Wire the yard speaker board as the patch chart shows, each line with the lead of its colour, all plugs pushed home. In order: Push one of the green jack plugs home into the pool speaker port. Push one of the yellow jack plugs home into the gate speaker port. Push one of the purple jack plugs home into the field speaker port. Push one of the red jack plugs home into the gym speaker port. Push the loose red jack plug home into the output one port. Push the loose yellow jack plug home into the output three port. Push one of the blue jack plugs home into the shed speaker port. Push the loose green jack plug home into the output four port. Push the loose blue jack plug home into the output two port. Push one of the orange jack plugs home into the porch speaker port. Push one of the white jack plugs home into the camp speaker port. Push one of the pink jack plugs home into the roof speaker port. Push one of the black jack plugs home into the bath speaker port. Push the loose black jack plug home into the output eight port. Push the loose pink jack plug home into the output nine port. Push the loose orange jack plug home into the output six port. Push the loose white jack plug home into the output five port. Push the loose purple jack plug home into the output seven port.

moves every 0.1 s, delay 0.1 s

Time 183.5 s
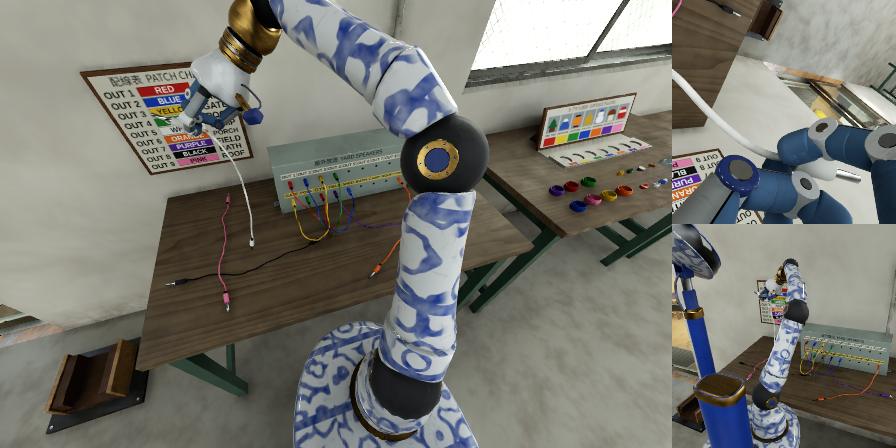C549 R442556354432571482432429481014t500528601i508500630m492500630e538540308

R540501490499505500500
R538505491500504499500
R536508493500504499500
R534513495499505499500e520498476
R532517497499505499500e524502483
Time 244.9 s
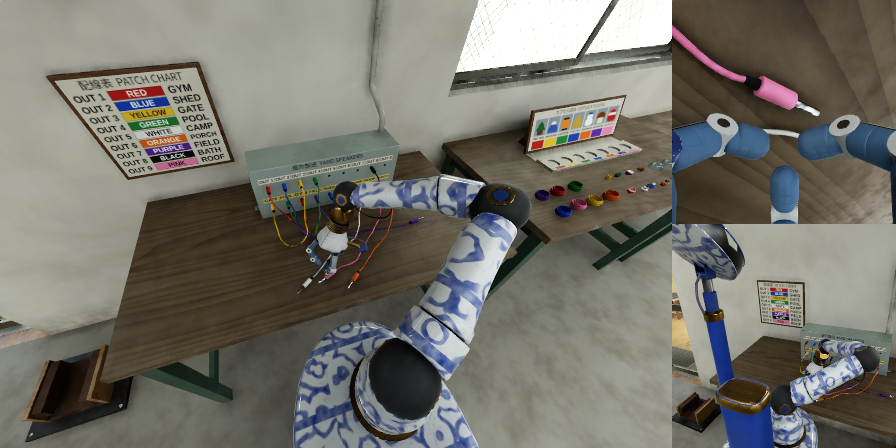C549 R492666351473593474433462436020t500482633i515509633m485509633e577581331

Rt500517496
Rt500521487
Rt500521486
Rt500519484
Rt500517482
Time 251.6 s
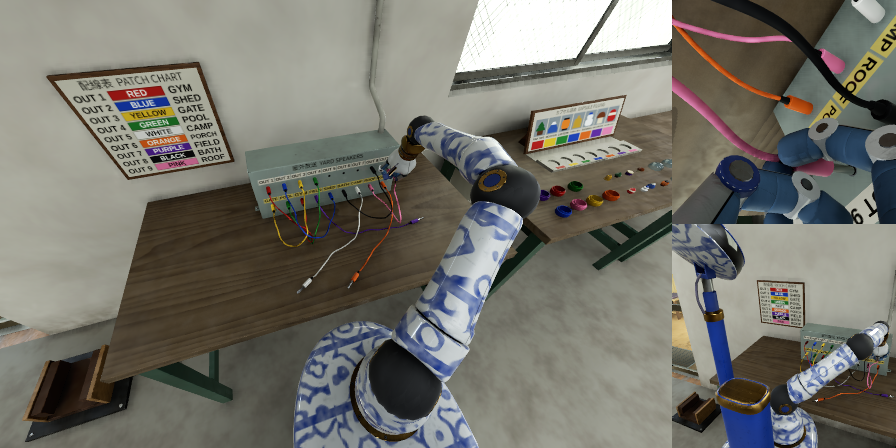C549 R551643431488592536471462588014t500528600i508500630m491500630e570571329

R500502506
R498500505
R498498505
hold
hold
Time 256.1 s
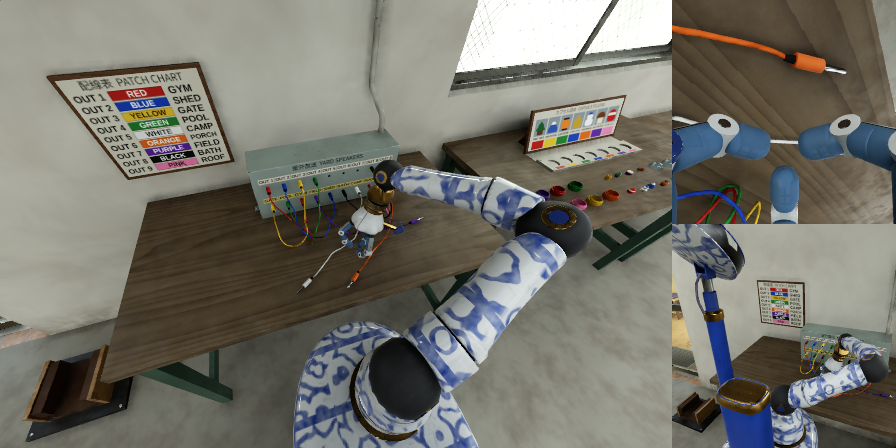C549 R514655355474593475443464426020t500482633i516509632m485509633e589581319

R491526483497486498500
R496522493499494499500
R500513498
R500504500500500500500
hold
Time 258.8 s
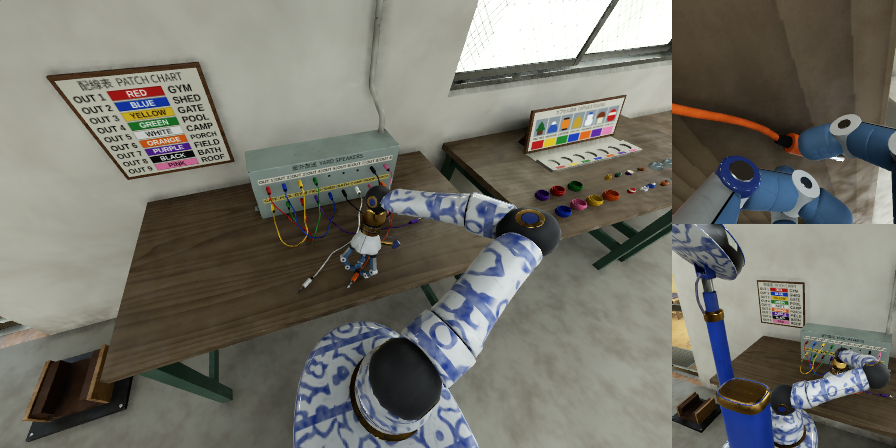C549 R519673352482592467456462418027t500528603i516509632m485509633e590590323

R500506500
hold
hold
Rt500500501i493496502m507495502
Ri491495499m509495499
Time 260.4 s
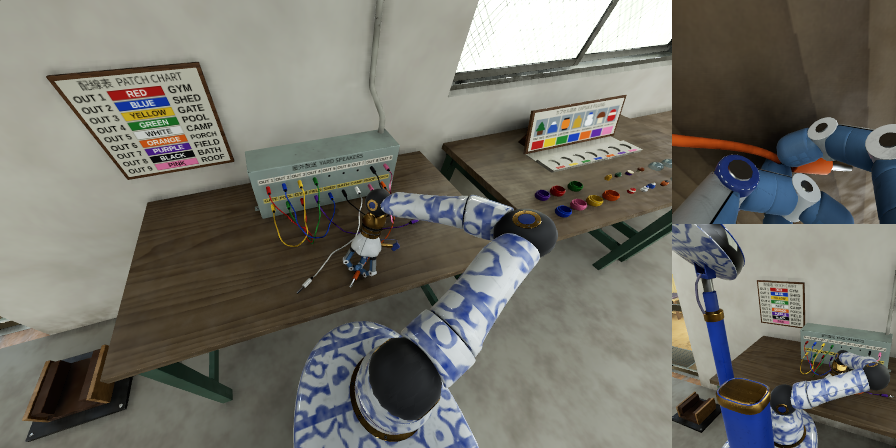C549 R519674352481593468454462420014t500528600i508500629m492500629e590589323

R505469507500516500500
R506471508500520500500
R507474508500524500500
R508476508500525500500e506485479
R508477508500525501500
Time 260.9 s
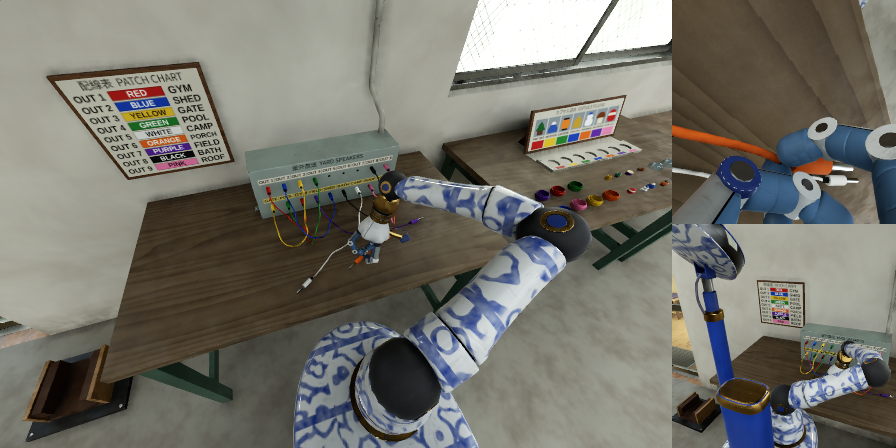C549 R522658357471593477428463441014t500528600i508500629m492500629e593579312

R507477509500525501500
R506477509500525500500
R504479510500525500500
R503480511500525501500
R502481513500526501500
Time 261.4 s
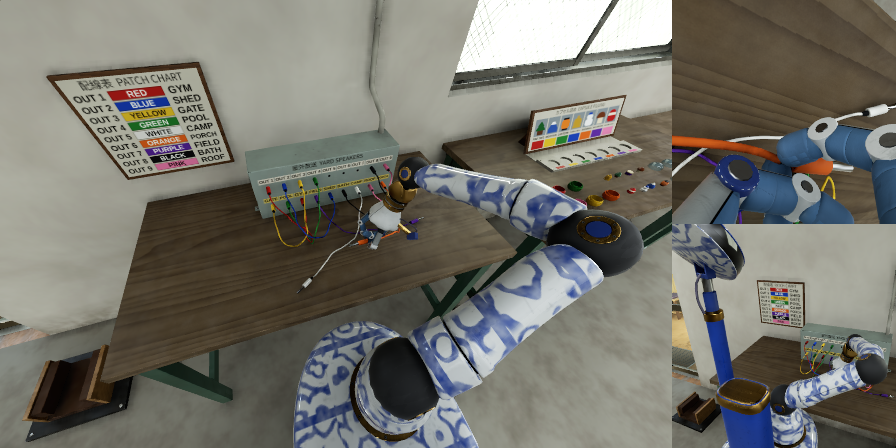C549 R525646363464593492409463481014t500528600i508500629m492500629e592568301

R501482514500526500500
R499483515500526500500
R498483515501526500500e486480490
R498483515501526500500
R498484515501526501500
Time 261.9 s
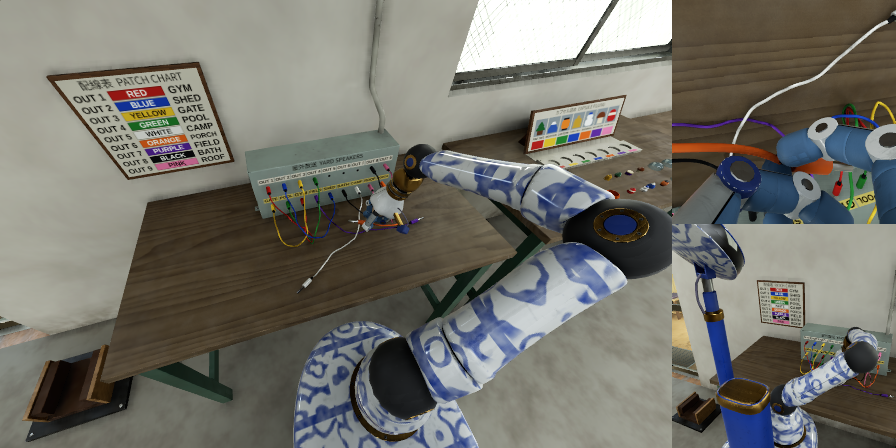C549 R525636371464593511411463527014t500528600i508500629m492500629e584556296

R497485516501526501500
R497487518501526500500
R494492523500525500500
R491499528500525501500
R489507534501524500500
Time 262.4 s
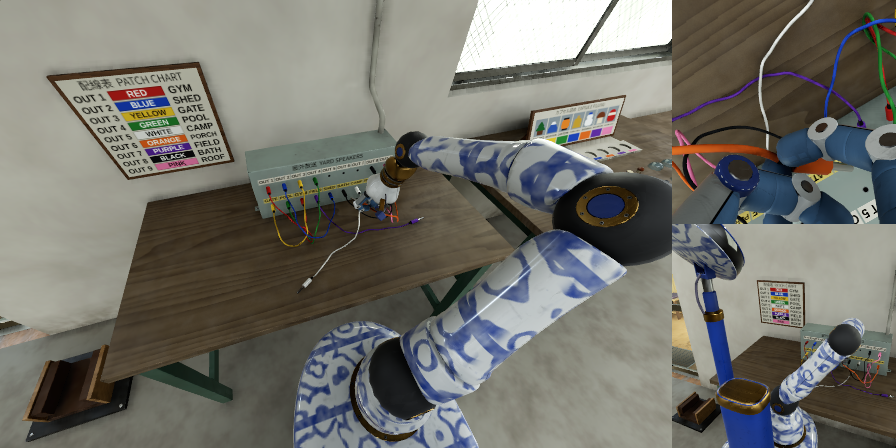C549 R523631383473593526435463566014t500528600i508500629m492500629e569546297

R488513538502523500500
R486518540502520500500
R486520539501516500500
R488518535501512500500e485515535
R490516531501508500500
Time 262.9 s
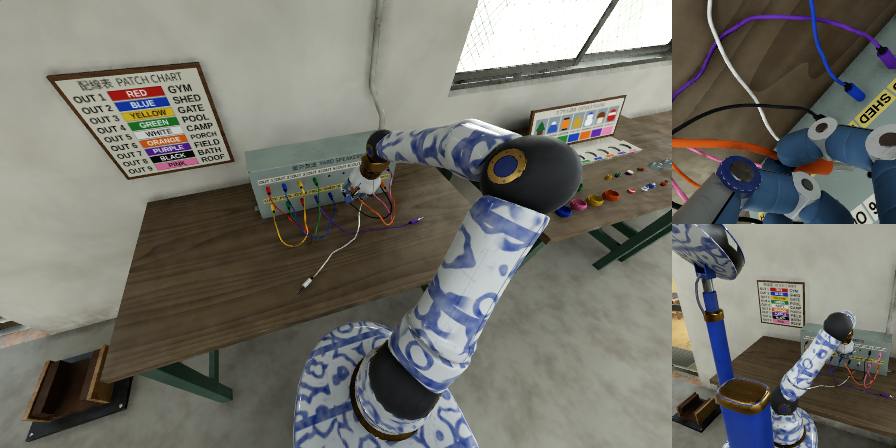C549 R516639403484593534463463585014t500528600i508500629m492500629e556549315

R492513525
R493510519
R497505510
R499502503
R500500500
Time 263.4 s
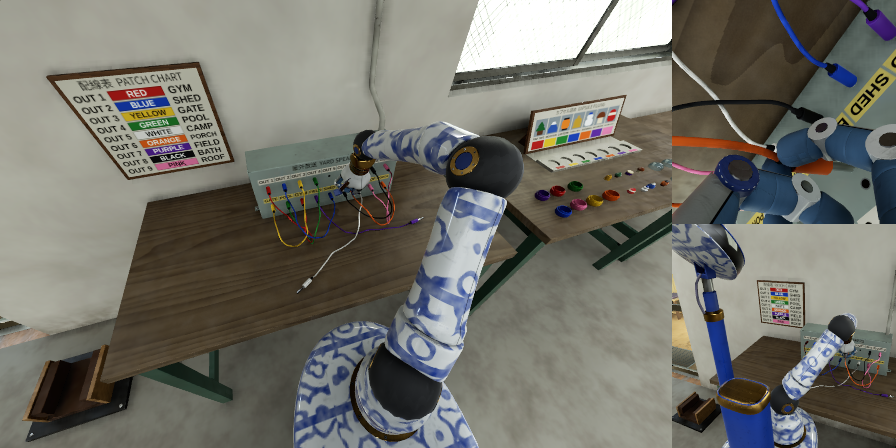C549 R513645414486593535468462587014t500528600i508500629m492500629e554555324

hold
R500499501500501500500
R498496508502504500500
R496493515503505500500
R498497514502504500500
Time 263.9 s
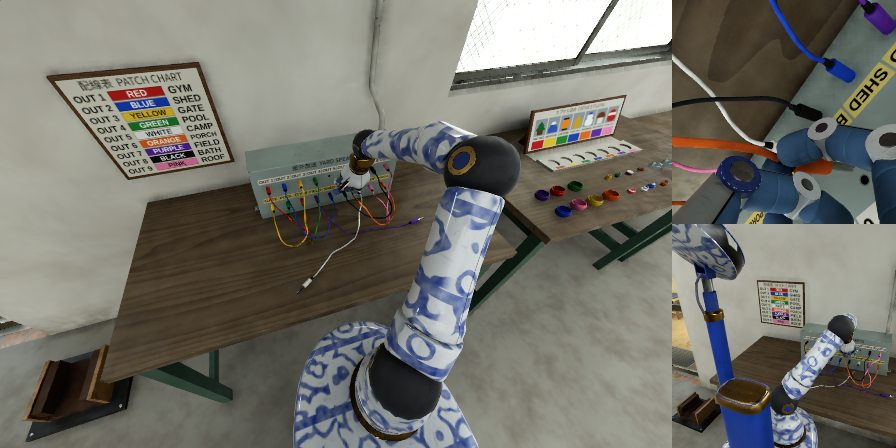C549 R513644416488592537471461587014t500528600i508500629m492500629e552555325

R501502511
R501503508
R500502506
R499499505
R498498505
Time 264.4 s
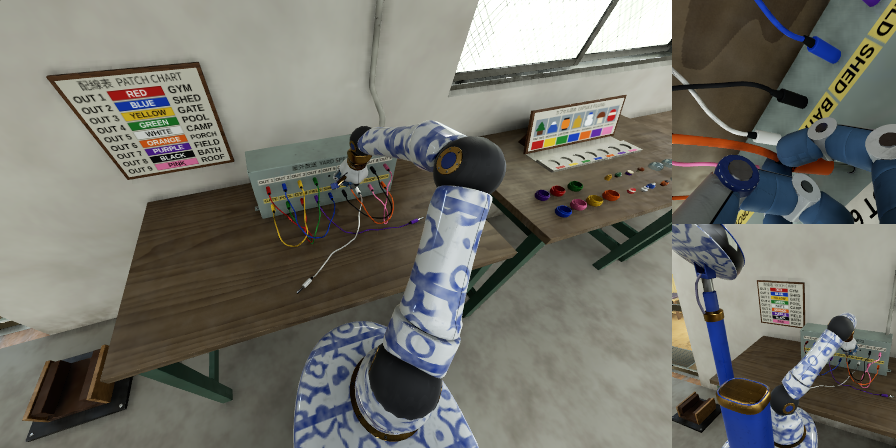C549 R512644421489592538473460588014t500528600i508500629m492500629e551557328

hold
hold
hold
hold
R498500506503500501500
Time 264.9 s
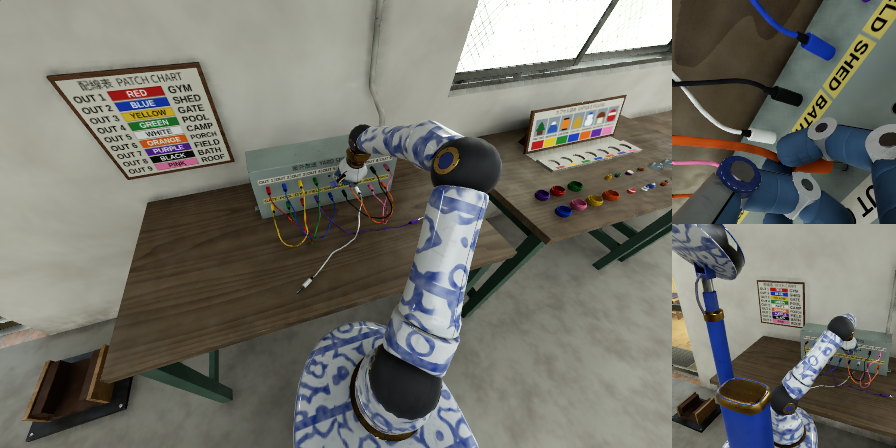C549 R512644422489592538473460588014t500528600i508500629m492500629e550558328

R496500513506500502500
R494500517507500502500
R494500517507501503500
R494500518508501503500t500500501m510503496
R494501517507500502500t500500502
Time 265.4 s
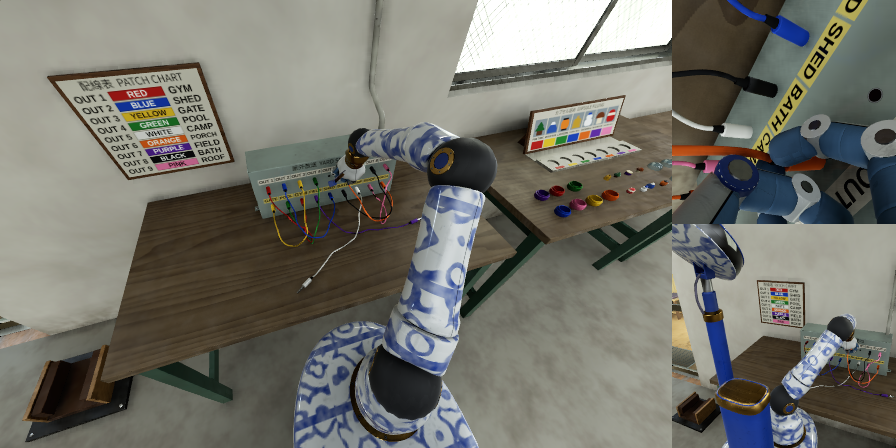C549 R510644430486586549476449582017t500528601i508494625m491494626e549558330

R495500513m510504497
R497501510502500500500
R497501509t500500499
Rt500499498i492505499m509507500
R497501508t500489512i500512509m501511509
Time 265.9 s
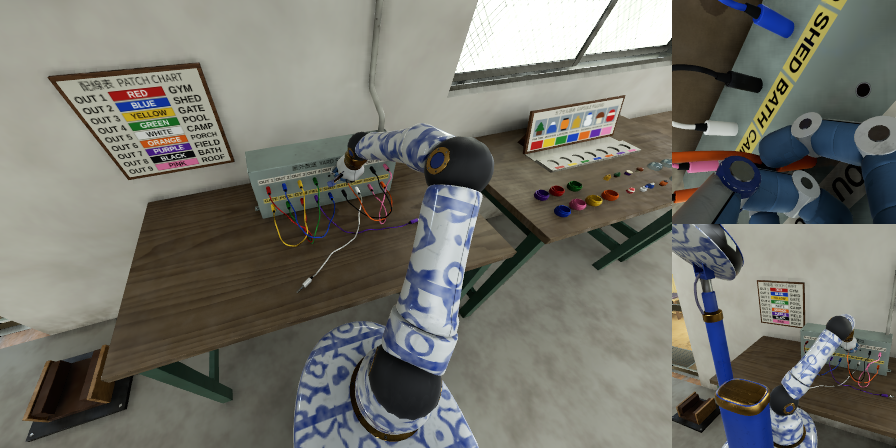C549 R509643431485584553476445580020t500528601i508490623m491490623e548558330

R499501504t500462530i507518511m495517511
R500502500t500459529i513524512m489523512
R500503498i513526510m488525510
R501506496t500471516i508520506m493520505
R502498495t500472513i500503499m500503499e505498496
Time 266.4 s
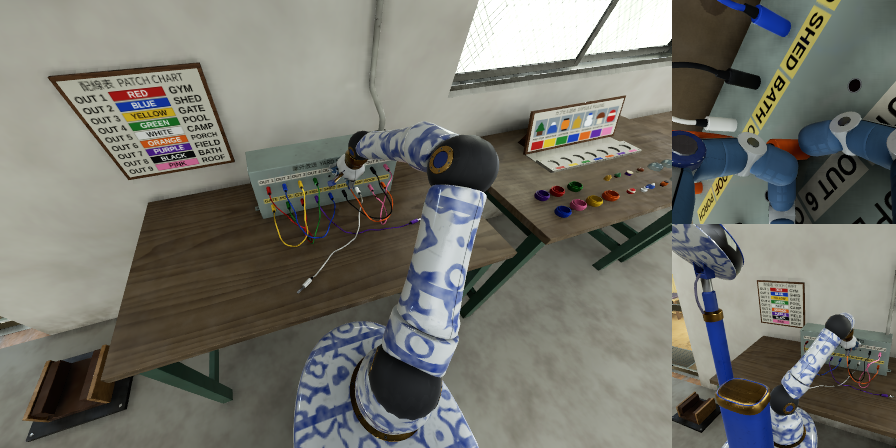C549 R509642429485584553476445580019t500496624i520514636m481513636e549556328

R503488493499499500500t500472512i496496497m504496497
R500483484499493499500t500477509i495494497
R494482474498486497500t500488504
R489492467497479496500t500506499m501498499
R486505464496474495500t500513497
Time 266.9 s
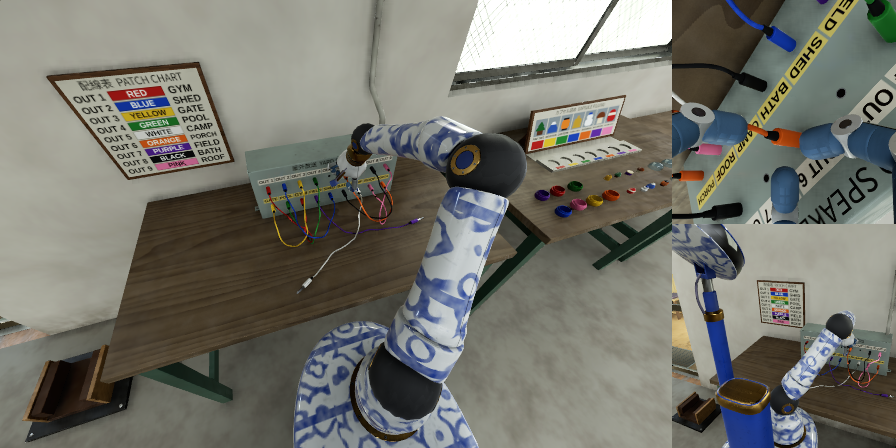C549 R507635418479586547459448575030t500468637i516510633m484510633e555552320

R485511463496473495500t500514496
R484512462496472495500e522510498
R484511463497471495500e521512500
R484511463497471495500e518512501
R483511463497472495500t500501500e515511503
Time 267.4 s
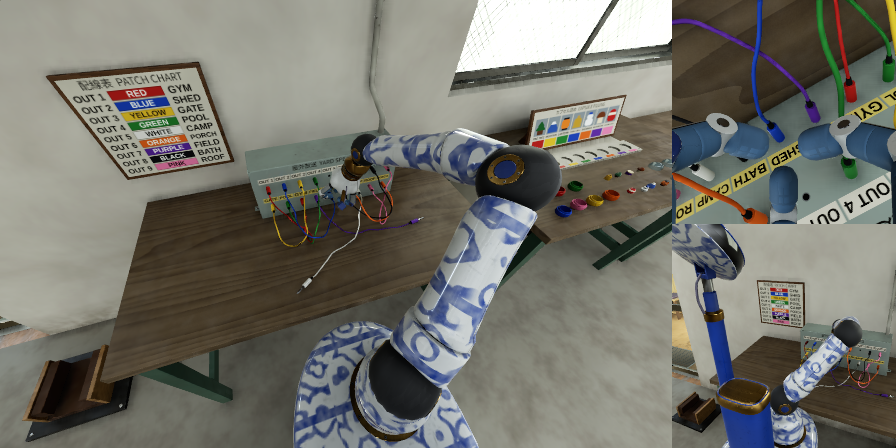C549 R499639399468590531425456549021t500481633i516509633m484509633e563555318

R483511464498472496500
R483511464499471496500
R484511464499471496500
R484511464499471496500
R483511465499471497500
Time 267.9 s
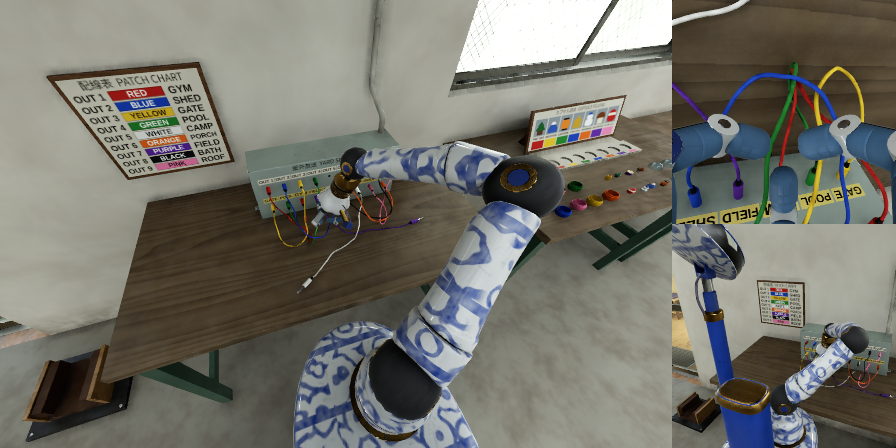C549 R489646377464593509407464498020t500482633i516509633m484509633e570561321

R483510466499472498500
R484511466499471498500e502517514
R484511467499471498500e499519517
R484511468497471499500
R484511470496470499500
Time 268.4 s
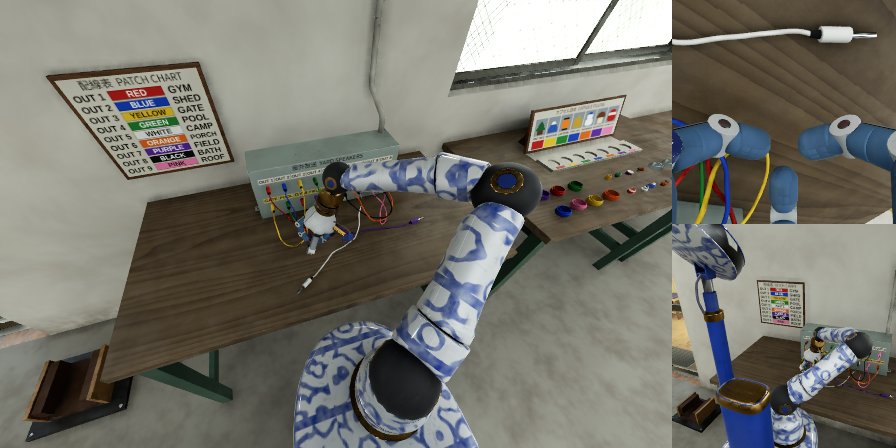C549 R481651359467594491418467454020t500482633i516509633m484509633e570568327

R485512472495471499500
R487518474495473499500
R489523478496477499500
R493524487497486499500
R497522495
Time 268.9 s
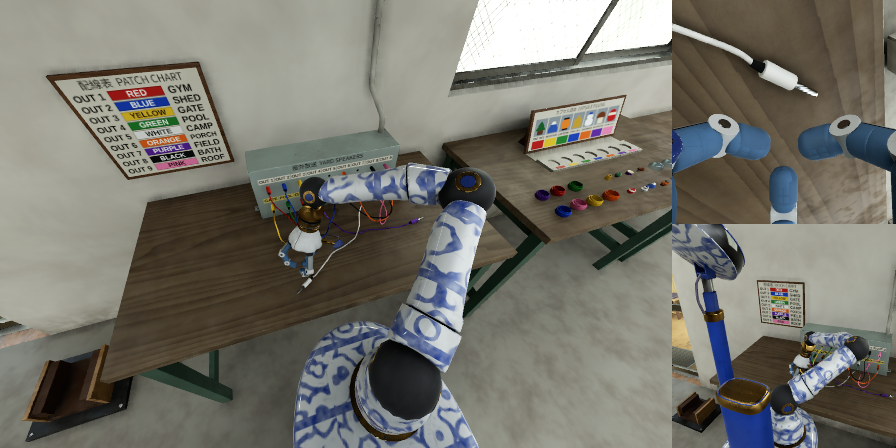C549 R474662344479593469450463422020t500482633i516509633m484509633e561580340

R499513499500499500500
hold
R500500500500500500500
hold
Rt500506503
Rt500511504
Rt500517496
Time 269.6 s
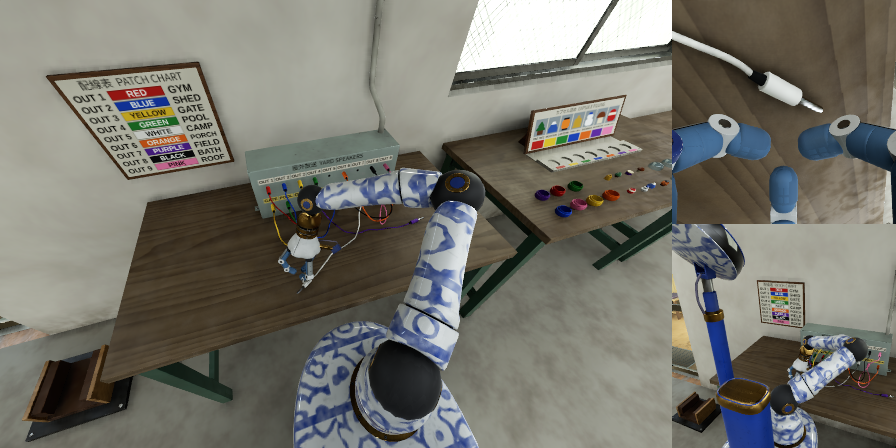C549 R474665344480593468450462422018t500485635i516509633m484509633e560582341

Rt500521487
Rt500521486
Rt500519484
Rt500517482
Rt500515481
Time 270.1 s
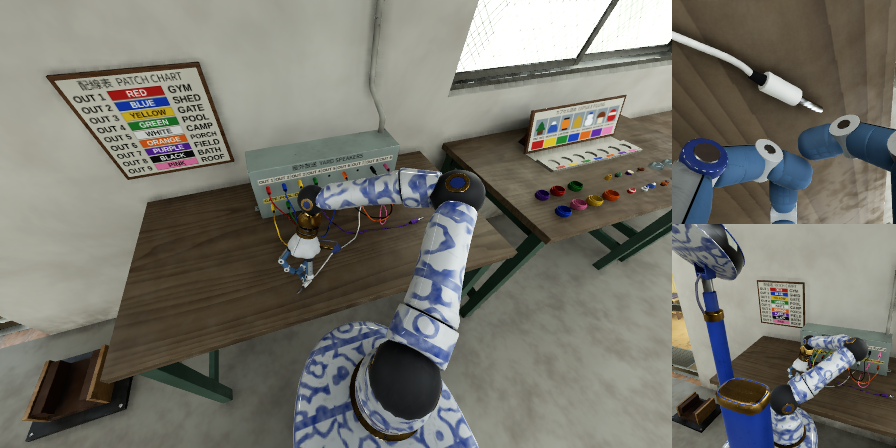C549 R474665344480593468450462422018t500514619i516509633m484509633e560582341

Rt500511486
Rt500506492
hold
Rt500501499
hold
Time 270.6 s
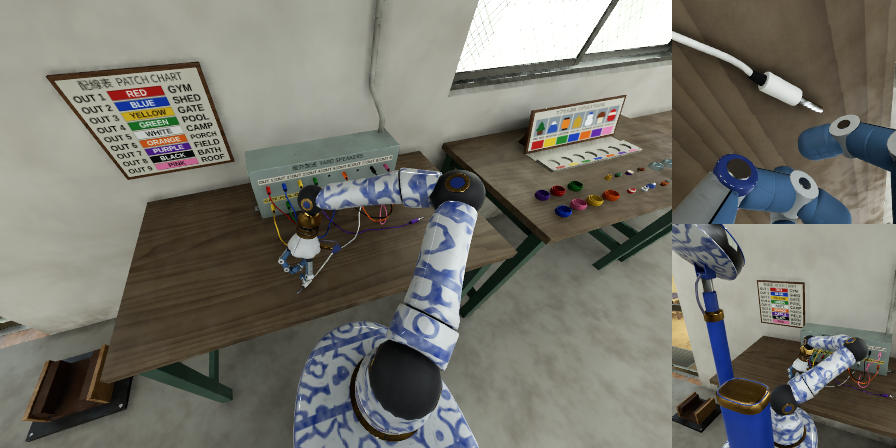C549 R474665344480593468450462422027t500528602i516509633m484509633e560582341

R501500500t500501501
R507504502t500500501
R513508503500501500500e511506498
R517510504500502500500e514507496
R517512504t500500498e513506496
R514513504500501499500e509505498
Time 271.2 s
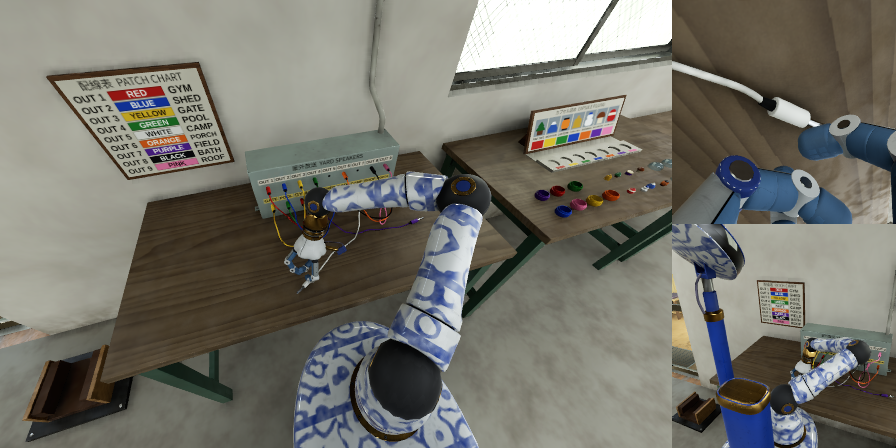C549 R480669346479593469449462423027t500528603i516509633m484509633e566584340

R509514502500501499500e505505500
R504513501
R501511500
R500506500t500500501
hold
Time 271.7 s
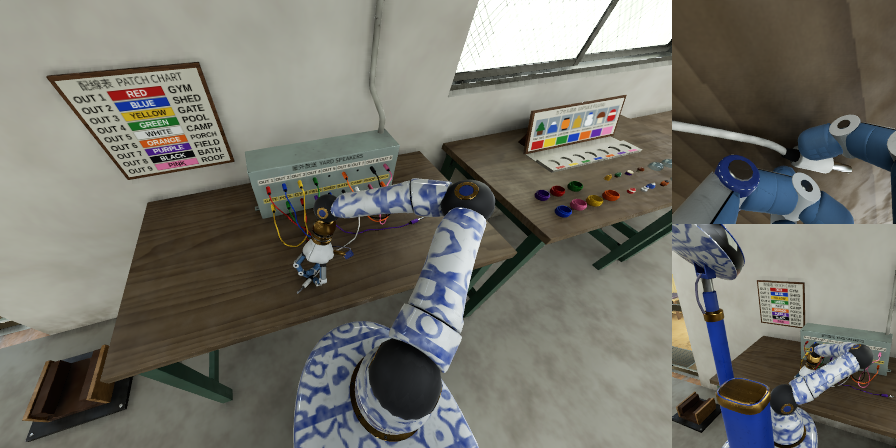C549 R483676346479593469448463423027t500528601i516509633m484509633e567587341

Rt500500502
hold
R500500500i493495502m508496502
Rt500500498i491495499m509495499
Ri489494495m511494495
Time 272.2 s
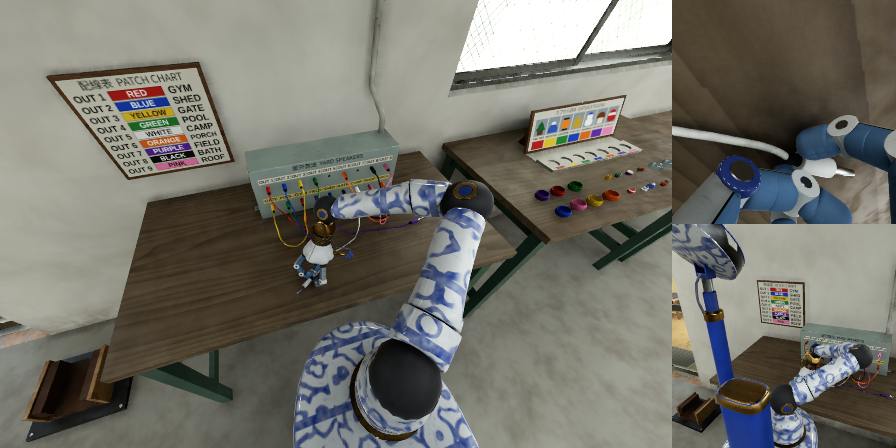C549 R483676346479593469448463423020t500528602i511506634m489506634e567587341

Ri488493492m512493492
Ri487493489m513494489
Ri487495488m514495488
Rt500500501i486498489m514498489
hold
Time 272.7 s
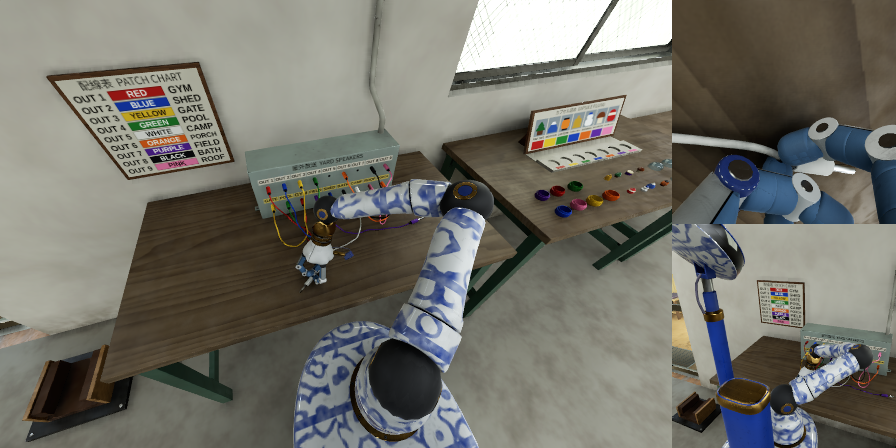C549 R483676346479593469448463423014t500528601i508500630m492500630e567587341

Rt500500502i487500492m513500492
hold
hold
R501490503500503500500
R502479505500507501500
R505472507500512501500
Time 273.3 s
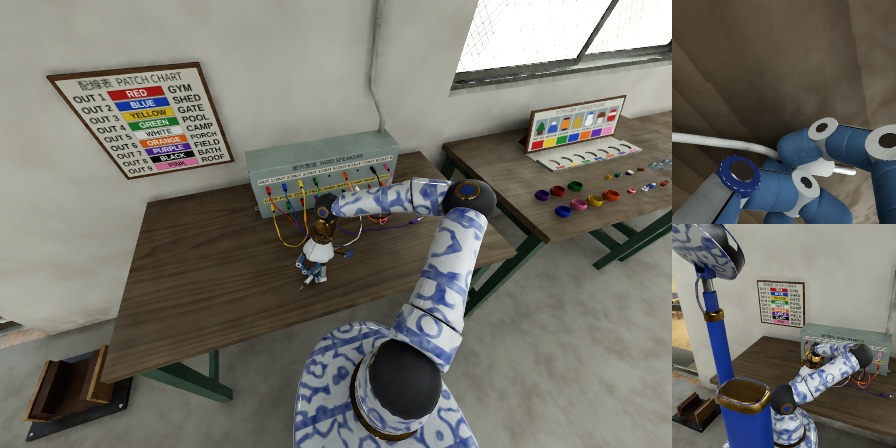C549 R483672348477593470444463426014t500528603i508500630m492500630e568584339

R509469509500517500500
R513471510500522500500e518480476
R517474509500525501500
R519475509500525501500
R519475509500525500500
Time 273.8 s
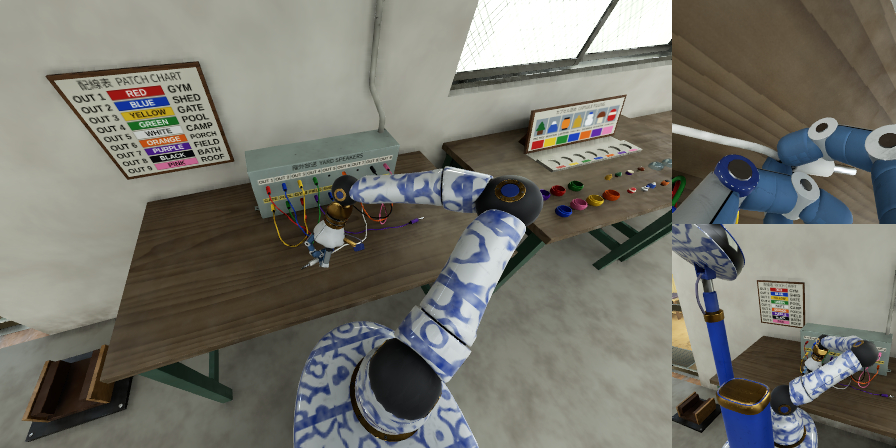C549 R491656353467593482419463454014t500528603i508500630m492500630e577572325

R517476510499526500500
R516477510499526500500
R515478512500526500500
R514479514501526501500
R512481515500526501500e496481478
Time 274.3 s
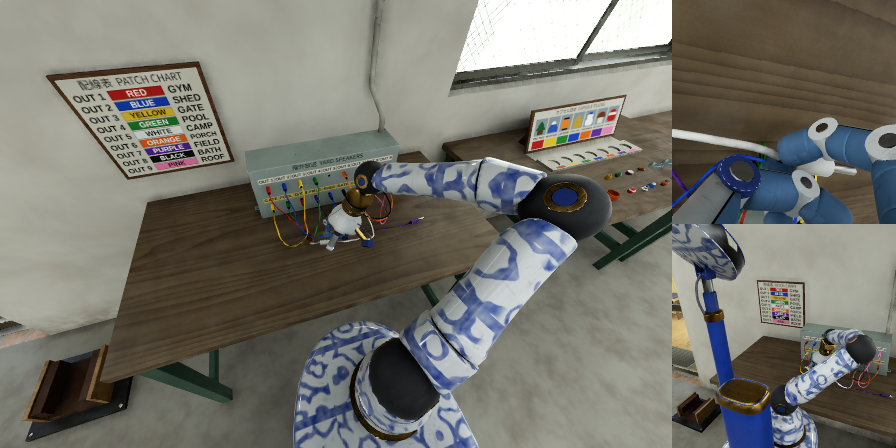C549 R499643360462593500407462499014t500528603i508500630m492500630e579559308

R510482516500526500500e492481481
R509482517500526500500e486479482
R508483518500526500500e482478483
R508484519501527500500e479478485
R507485520501527500500e476479487
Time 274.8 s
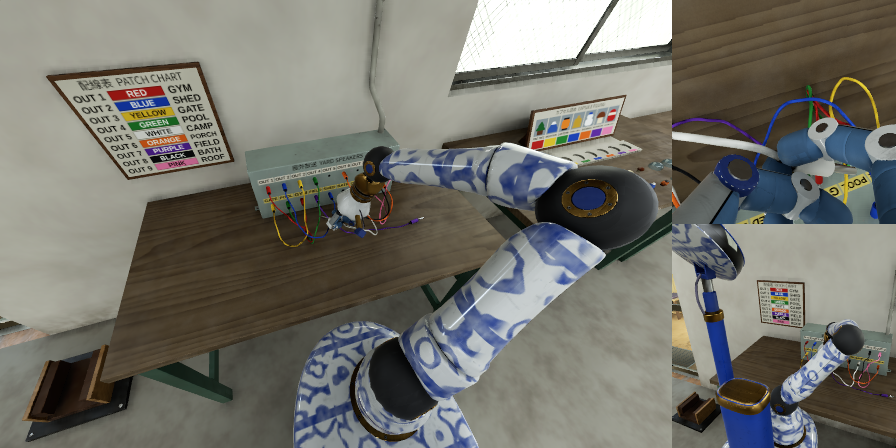C549 R505634370467593518418463544014t500528603i508500630m492500630e571548299

R505489523501526500500
R502495528501525500500
R498503533501525501500
R496509538501525501500
R493515541501522500500
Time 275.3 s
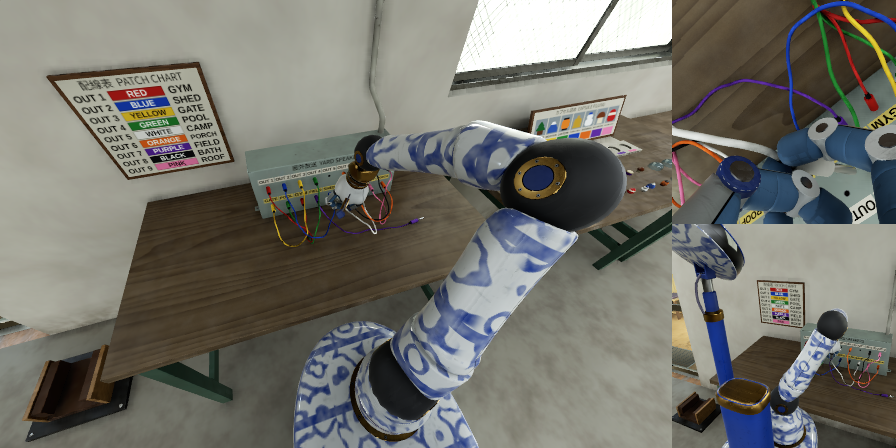C549 R505634387479593531449462578014t500528603i508500630m492500630e556542304

R491519541501518500500
R491519538501513500500
R491517533501509499500e488518532
R492513527e492517526
R494510520501501500500
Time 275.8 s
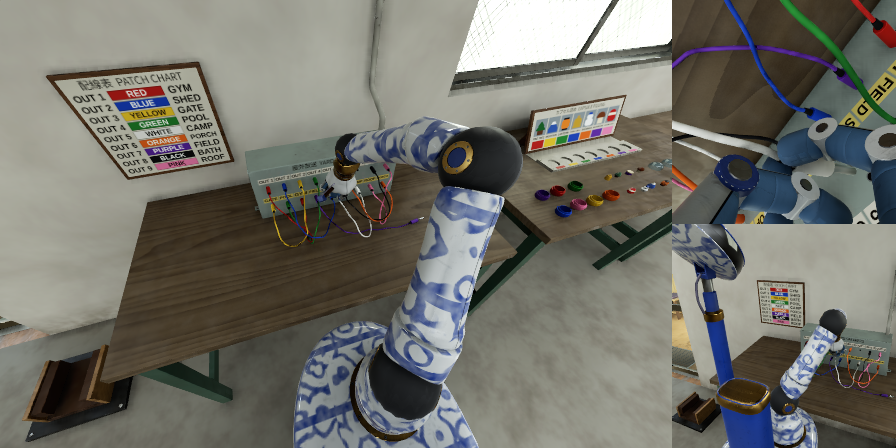C549 R501643407487593535468463587014t500528603i508500630m492500630e547550321

R497505511
R499502503500500500500
hold
hold
hold
R498495507499503499500
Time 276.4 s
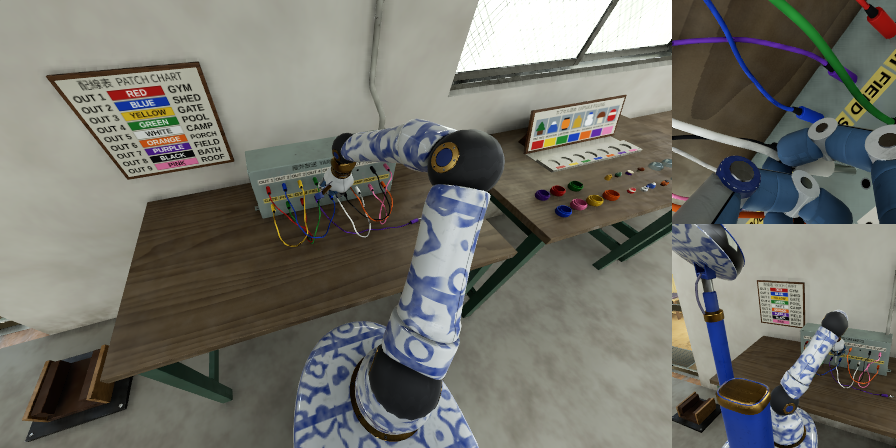C549 R500645410487593535468463587014t500528603i508500630m492500630e547552324

R496492514498505499500
R497497514
R501502511
R502503508
R500502506
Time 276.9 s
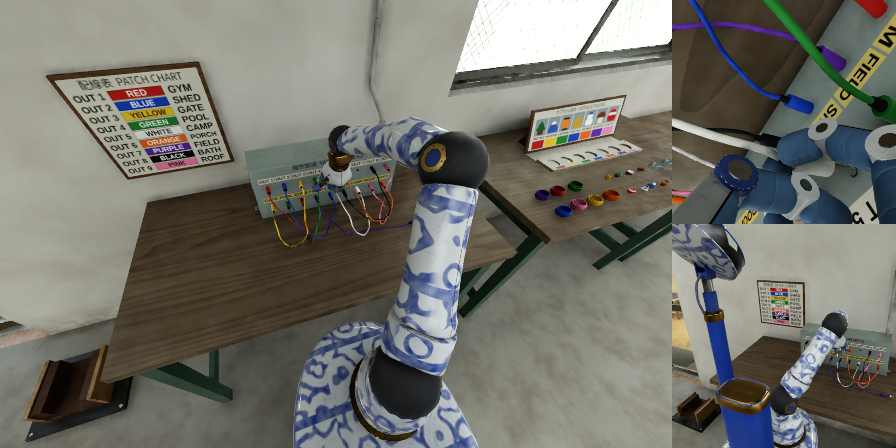C549 R500643416489594534471465589014t500528603i508500630m492500630e544556329

R498500506
R497498505
hold
hold
hold
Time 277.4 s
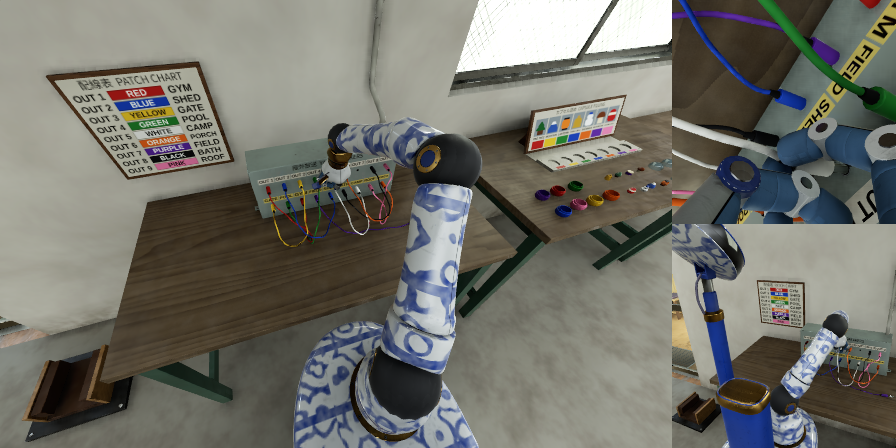C549 R499643418489594534471465589014t500528603i508500630m492500630e544557330

R498500506504500501500
R496500512508500502500
R495500516510500503500
R494500518510500503500
R493500518509500503500
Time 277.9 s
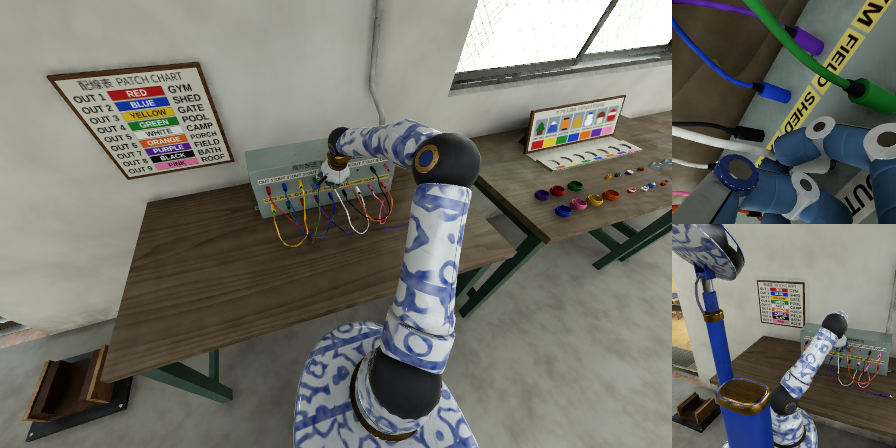C549 R497644423487589544473454585015t500528603i508497628m491497628e542557330

R494500516509500503500
R495500513t500500498
R496501511502500501500
Rm512508498
Rm508506499
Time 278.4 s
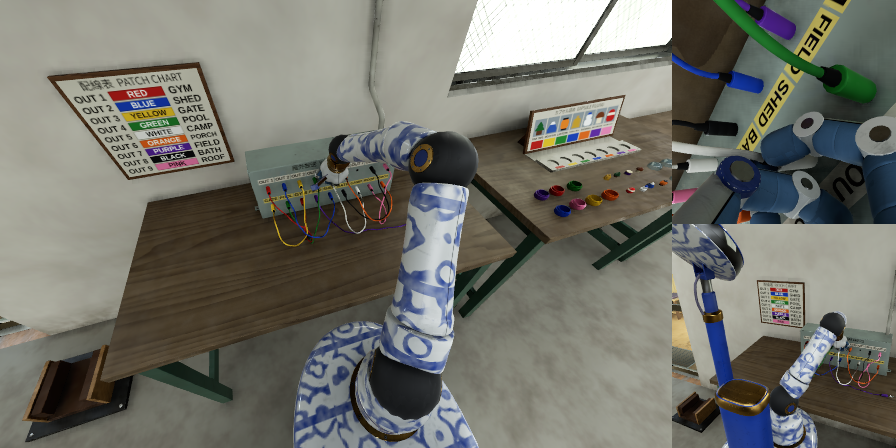C549 R496643427484584552475445580020t500528601i508490624m491490624e541556330

R497501508t500489514i499512509m502512509
R498501504t500462531i505518511m496518511
R500502500t500459528i512524511m490524511
R500503499t500467519i513526509m488526510
R501503499t500473514i508519503m491525506
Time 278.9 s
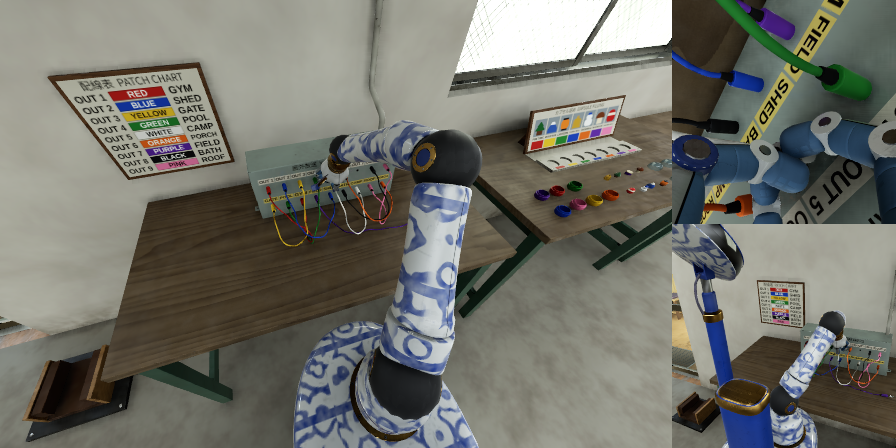C549 R496642425484583553475445579009t500499622i516510635m484507634e541554328

R503495495t500474513i501502499m498507500
R506485493500499500500t500474512i497495497m503496497e510493490
R516478488499491499500t500479508i496493498m505493497
R527476483497482498500t500493502
R537483482496475497500t500507498m502497499
